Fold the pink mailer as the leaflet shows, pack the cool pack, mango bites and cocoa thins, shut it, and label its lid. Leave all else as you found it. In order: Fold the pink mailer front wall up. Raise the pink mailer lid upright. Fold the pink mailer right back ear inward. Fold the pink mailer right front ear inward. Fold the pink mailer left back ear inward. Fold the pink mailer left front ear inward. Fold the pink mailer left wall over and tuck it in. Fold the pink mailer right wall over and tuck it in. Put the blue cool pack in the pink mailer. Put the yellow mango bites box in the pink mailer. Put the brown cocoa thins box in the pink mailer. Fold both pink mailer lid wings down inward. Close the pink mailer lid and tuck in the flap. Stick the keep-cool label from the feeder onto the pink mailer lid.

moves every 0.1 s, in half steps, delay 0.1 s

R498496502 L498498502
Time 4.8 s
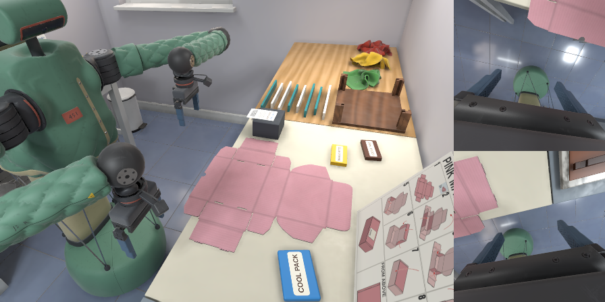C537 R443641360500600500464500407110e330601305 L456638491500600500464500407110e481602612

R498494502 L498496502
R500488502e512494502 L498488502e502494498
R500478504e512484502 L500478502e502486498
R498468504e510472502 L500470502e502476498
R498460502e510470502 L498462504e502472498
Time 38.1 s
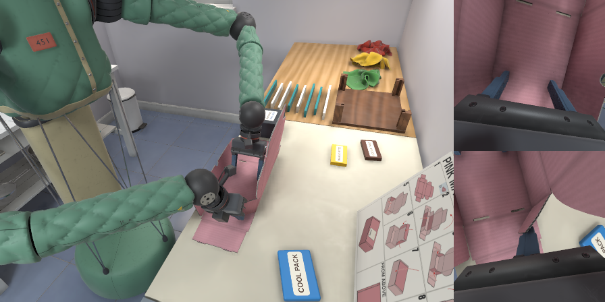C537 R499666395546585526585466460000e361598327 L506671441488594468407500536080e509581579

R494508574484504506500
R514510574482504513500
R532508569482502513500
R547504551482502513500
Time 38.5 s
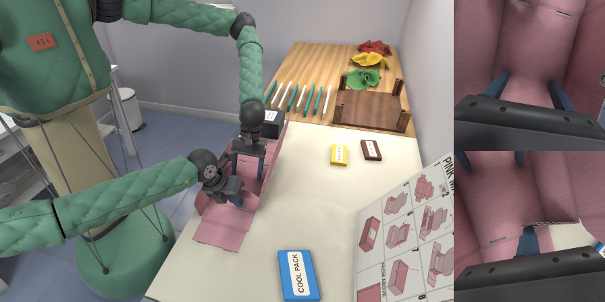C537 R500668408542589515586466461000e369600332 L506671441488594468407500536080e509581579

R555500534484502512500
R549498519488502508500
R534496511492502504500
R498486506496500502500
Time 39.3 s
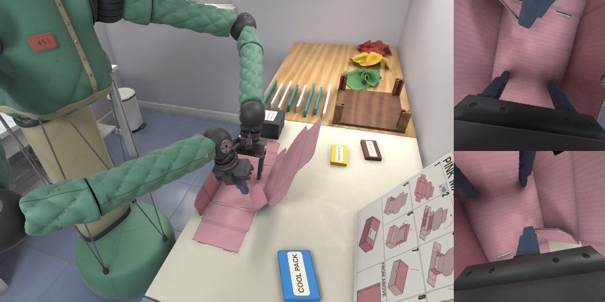C537 R500663417534594505588469464000e382596337 L506671441488594468407500536080e509581579

R409438463500500508500
R410438449500500510500
R409444451500500512500
R397464467500500512500
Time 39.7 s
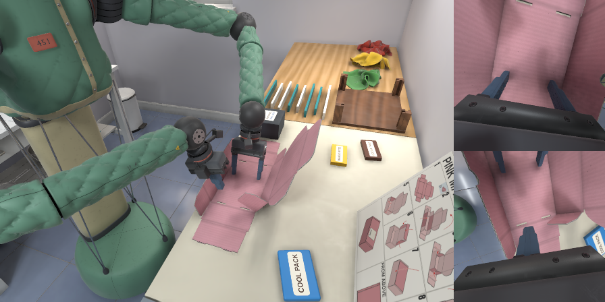C537 R481651408529596504590475464000e368589326 L506671441488594468407500536080e509581579

R390486485502500512500e435484466
R396512499502498510500e439498476
R412530505504498510500e450510485
R446558506e470526501
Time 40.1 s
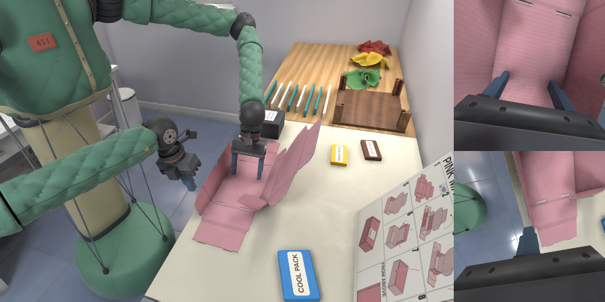C537 R463651407523597506591480464000e358587321 L506671441488594468407500536080e509581579

R486570498
R525558481
R553534468500500502500
R571514466502500508500
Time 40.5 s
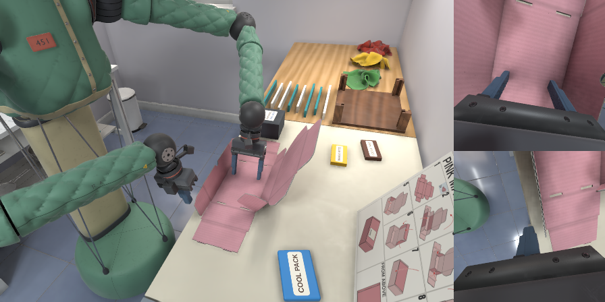C537 R462664405521598507592483464000e354592322 L506671441488594468407500536080e509581579

R573506472504500512500
R576510488506500516500
R574518506507500518500
R571516532507498518500
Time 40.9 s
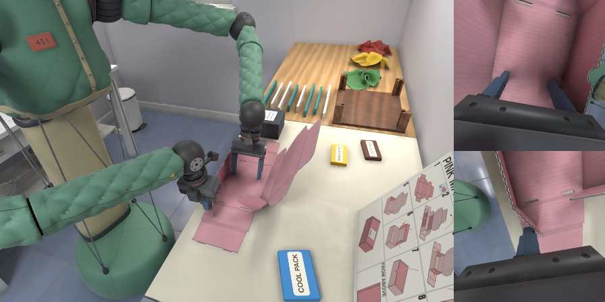C537 R479666402510599512593495464000e369593328 L506671441488594468407500536080e509581579

R559510550505498518500e592508555 L496510500
R540508569507498518500e586510558
R518506578507500518500
R492504574504500514500
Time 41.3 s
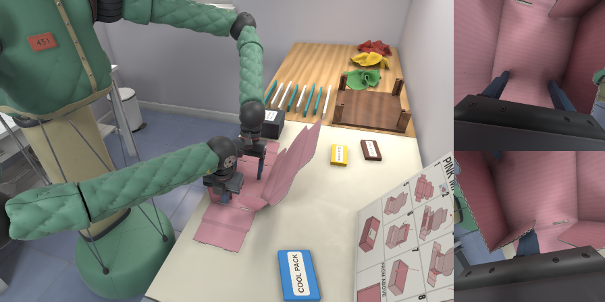C537 R489668412498599516593508465000e382594336 L506671441488594468407500536080e509581579

R476500567504500508500
R471498545502500504500
R475498531
R484498514
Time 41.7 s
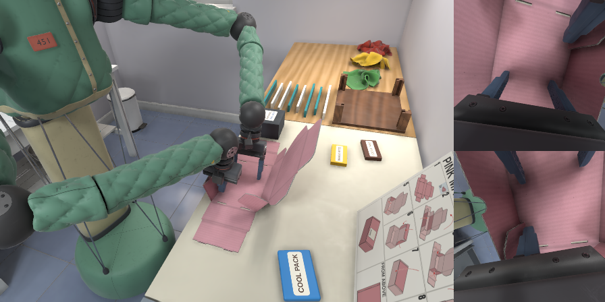C537 R485669424492598517593514465000e387597341 L506671441488594468407500536080e509581579

hold
hold
hold
R510496504504500496500
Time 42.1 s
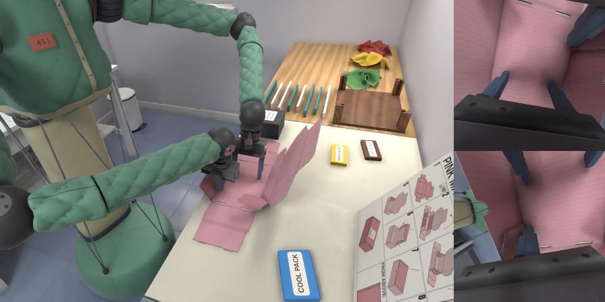C537 R484669425492598517593514465000e387597341 L506671441488594468407500536080e509581579

R522492503508500490500
R536490503513502482500
R548486501517502477500
R554488502517502477500e498516508
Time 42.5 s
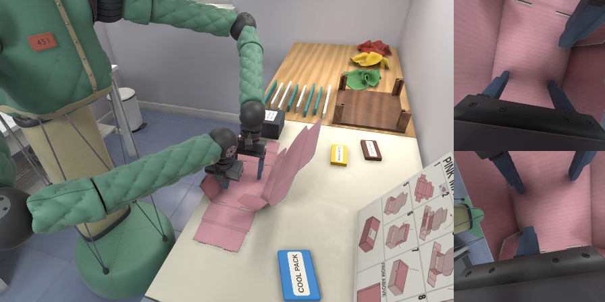C537 R491667426502597525594507465000e385600342 L506671441488594468407500536080e509581579

R554492504513502480500e506514512
R538500507508502488500
R524506507504502494540
R510506504
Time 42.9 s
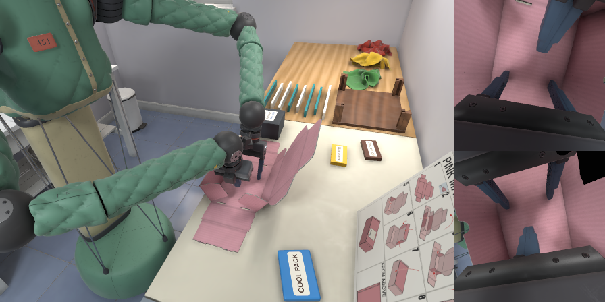C537 R500667427512594532593500465000e386601343 L506671441488594468407500536080e509581579

R500506500500500500540
R496504498500500500540
R496506498500500500540 L496506500500500500477
R498514498 L496488500
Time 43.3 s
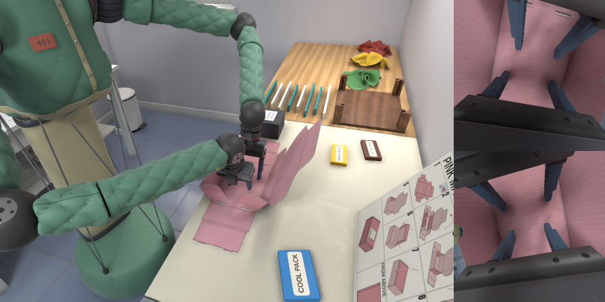C537 R500669427512594532593500464069e387602344 L506671441488594468407500536080e509581579

R498520500 L498464504500500500460
R498514500 L515436522498500500460
R494508498 L531424545496500500460
R492508486 L544434567494500502460e486458566
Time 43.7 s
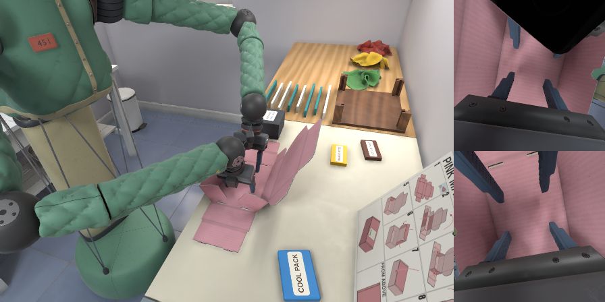C537 R500671427512594532593500464079e386603344 L509661445488593466407500536040e508576586

R485508472 L550446577492500504468e480458573
R481508459 L554450578490500504500e476462571
R479508453 L552452575492500502491e476464565
R479508451 L542462561494500502500
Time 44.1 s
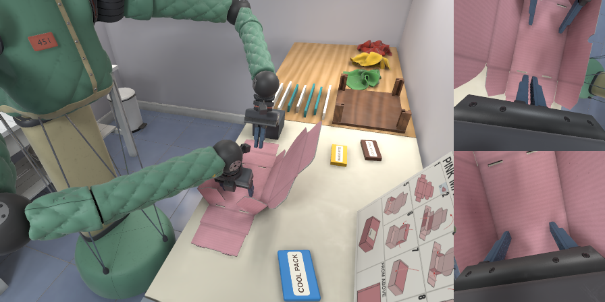C537 R498671422512594532594500465080e383603342 L519652459485591461407500536000e504568598

R479508449 L531472545496500502500
R481508453 L515486524
R483508460 L504492508
R487508476
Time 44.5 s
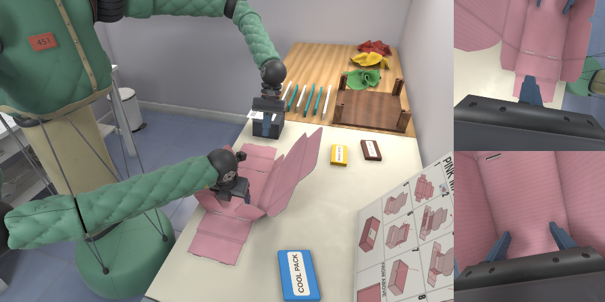C537 R495671412512594533594500465080e376602337 L525647467484590459407500536000e500563607

R492508488 L498498500
hold
hold
L518502491500498500500
